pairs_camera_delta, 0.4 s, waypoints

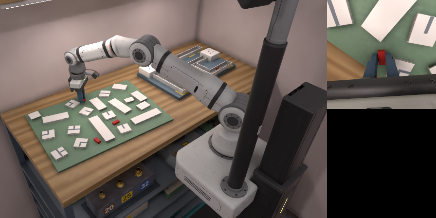R -391 -50 1417, -3 79 61, -10 60 -79, 16. Base. Camera 1744, 4 -79 -61

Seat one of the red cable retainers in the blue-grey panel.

position x=+2 y=-7 z=-6 grip=-16
